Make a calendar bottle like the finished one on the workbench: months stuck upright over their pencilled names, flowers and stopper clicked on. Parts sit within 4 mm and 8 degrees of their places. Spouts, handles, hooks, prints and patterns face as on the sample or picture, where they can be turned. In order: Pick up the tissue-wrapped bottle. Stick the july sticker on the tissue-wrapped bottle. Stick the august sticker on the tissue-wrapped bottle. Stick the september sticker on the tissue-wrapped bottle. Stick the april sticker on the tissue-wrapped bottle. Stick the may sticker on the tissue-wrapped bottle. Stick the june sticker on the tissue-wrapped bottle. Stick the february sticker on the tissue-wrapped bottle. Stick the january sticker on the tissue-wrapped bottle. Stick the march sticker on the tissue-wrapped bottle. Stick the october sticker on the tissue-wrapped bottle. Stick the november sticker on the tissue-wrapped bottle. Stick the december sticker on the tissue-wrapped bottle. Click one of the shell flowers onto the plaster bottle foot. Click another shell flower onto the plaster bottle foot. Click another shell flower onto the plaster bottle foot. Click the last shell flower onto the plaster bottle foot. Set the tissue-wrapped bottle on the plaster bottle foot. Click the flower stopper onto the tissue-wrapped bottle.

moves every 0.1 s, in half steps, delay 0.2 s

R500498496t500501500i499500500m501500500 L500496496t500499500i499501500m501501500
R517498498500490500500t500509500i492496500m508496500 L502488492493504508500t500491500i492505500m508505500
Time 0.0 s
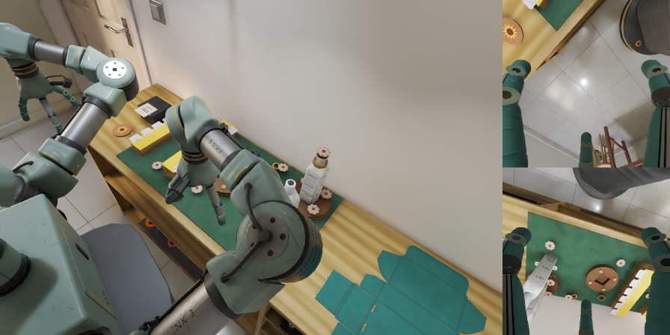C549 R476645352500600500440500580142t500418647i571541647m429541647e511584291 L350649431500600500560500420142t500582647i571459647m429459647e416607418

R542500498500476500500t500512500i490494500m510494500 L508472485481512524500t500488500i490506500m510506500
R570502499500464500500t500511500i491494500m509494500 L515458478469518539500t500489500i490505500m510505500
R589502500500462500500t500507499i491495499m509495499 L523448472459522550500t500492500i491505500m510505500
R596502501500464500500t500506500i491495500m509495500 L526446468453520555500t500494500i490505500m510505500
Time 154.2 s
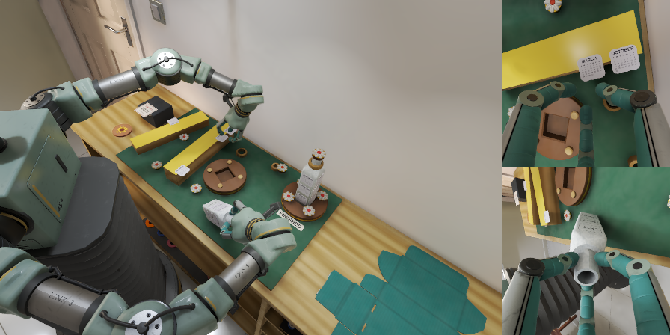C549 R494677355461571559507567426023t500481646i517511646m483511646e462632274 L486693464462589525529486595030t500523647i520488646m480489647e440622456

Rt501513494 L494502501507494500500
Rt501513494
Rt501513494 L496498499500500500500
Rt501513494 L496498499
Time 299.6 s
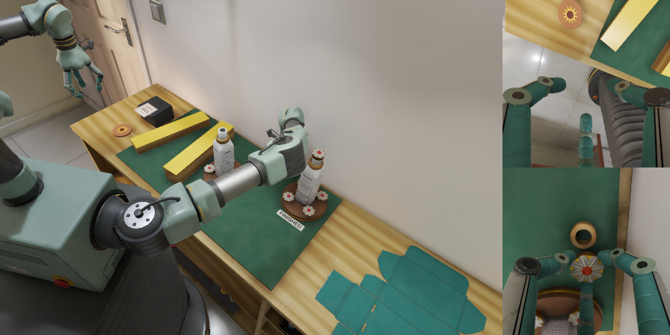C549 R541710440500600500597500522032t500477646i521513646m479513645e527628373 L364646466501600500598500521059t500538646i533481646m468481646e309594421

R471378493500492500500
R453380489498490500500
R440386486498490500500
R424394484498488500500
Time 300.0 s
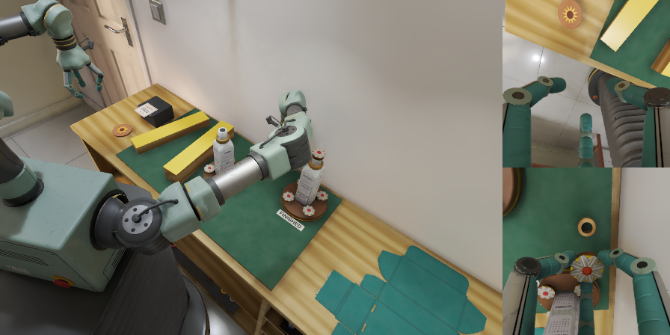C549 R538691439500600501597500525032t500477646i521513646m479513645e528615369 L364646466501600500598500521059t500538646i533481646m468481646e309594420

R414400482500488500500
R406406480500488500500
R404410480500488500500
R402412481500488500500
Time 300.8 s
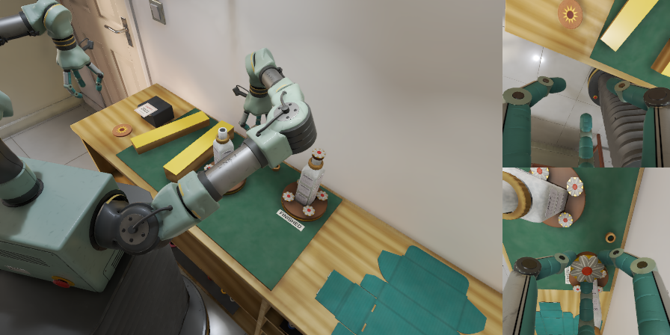C549 R508658434500600500592499539032t500477646i521513646m479513645e523595365 L363646466501600500598500521059t500538646i533481646m468481646e309594421

R396434478500484500500
R414466482500486502500
R438500486500488502500
R467514492500492502500
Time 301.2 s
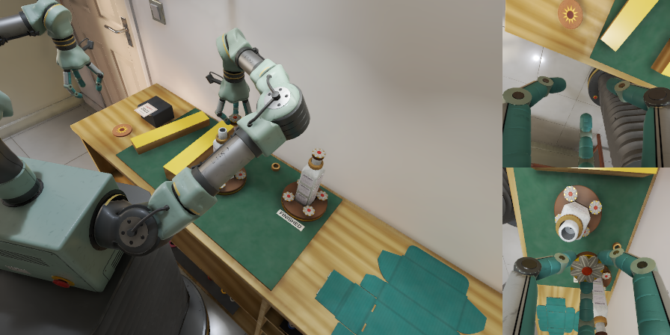C549 R489645430501600500588499547032t500477646i521513646m479513645e518588366 L363646466501600500598499521059t500538646i533481646m468481646e309594421

hold
hold
hold
hold
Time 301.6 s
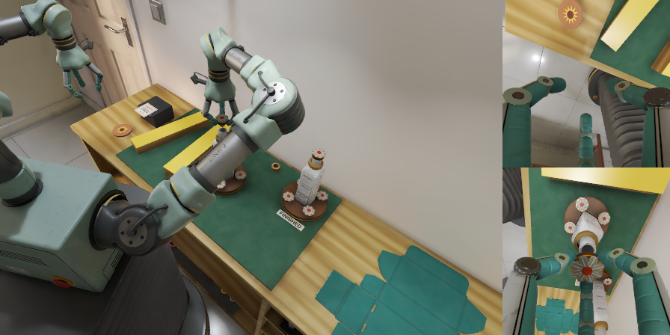C549 R483647430500600500586500551032t500477646i521513646m479513645e517588368 L363646466501600500598499521059t500538646i533481646m468481646e309594421

hold
hold
R500500498
hold
hold
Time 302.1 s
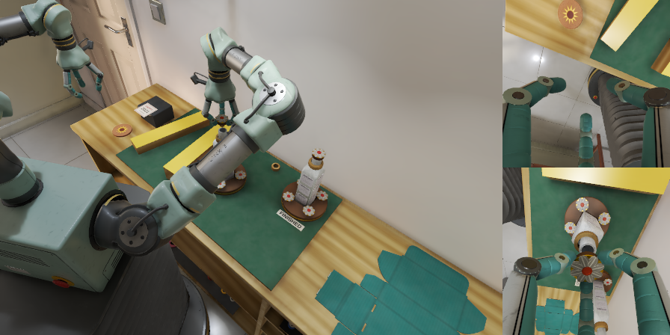C549 R483647429500600500586500552032t500477646i521513646m479513645e518588368 L363646466501600500598499521059t500538646i533481646m468481646e309594421

R501498496
Ri484488491
hold
hold
R498508500500502500500t500521489i474484484m525484485
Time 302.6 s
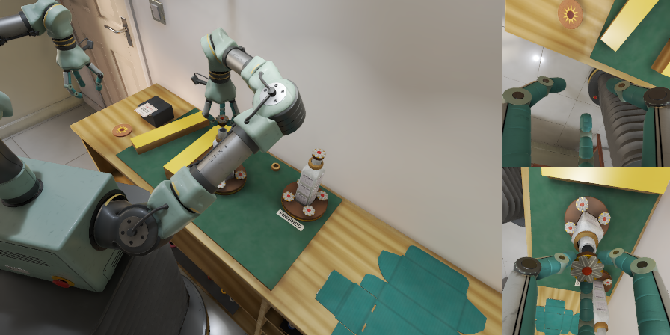C549 R483647429500600500586500551032t500477646i521512645m479513645e518589367 L363646466501600500598499521059t500538646i533481646m468481646e309594421

R498520502500506500500t500528484i467480476m533480477
R498524502t500529483i466480475m533480476
R498522500
R498518498i466479475
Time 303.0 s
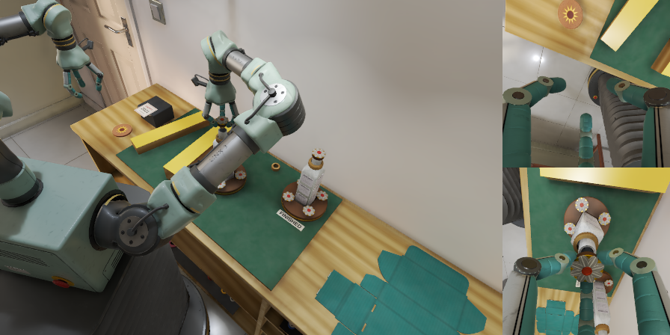C549 R483650430500600500587500549031t500478645i521512645m480513645e518590368 L363646466501600500598499521059t500538646i533481646m468481646e309594421

R498518498m533479476
R500518498
R500518498
R500520498
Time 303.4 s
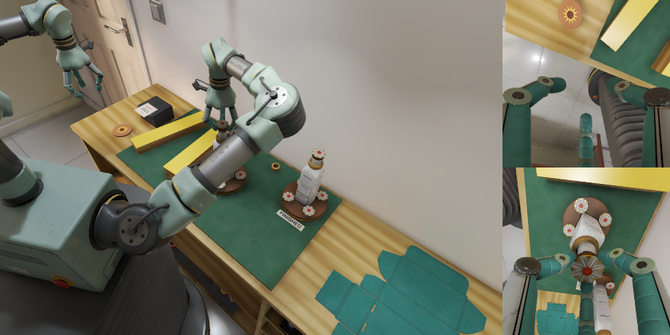C549 R483654430500600500587500549031t500478645i520512645m480513645e519592369 L363646466501600500598499521059t500538646i533481646m468481646e309594421

R498522498
R498522498
R499526496
R501528496
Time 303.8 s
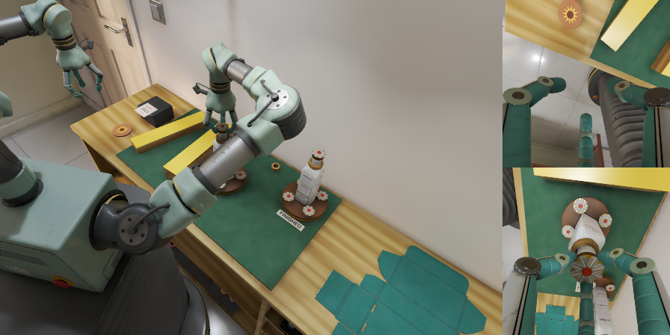C549 R483656430500600501587500549030t500478645i520512645m480513645e520594369 L363646465501600500598499521059t500538646i533481646m468481646e309594421

R502524498
R502512498i466480475m533480476
R502502498
R500500498
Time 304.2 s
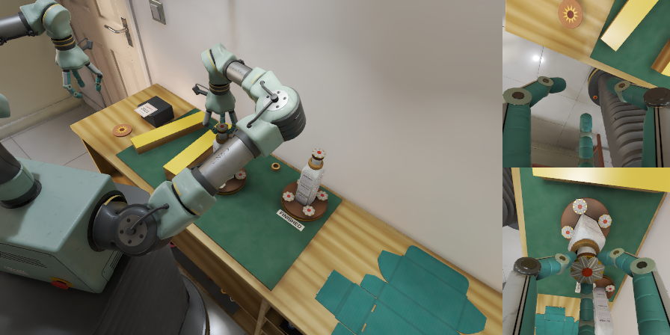C549 R483657430500600501587499549030t500478645i520512645m480513645e520594370 L363646465501600500598499521059t500538646i533481646m468481646e309594421

hold
R499500496500500500500
hold
hold
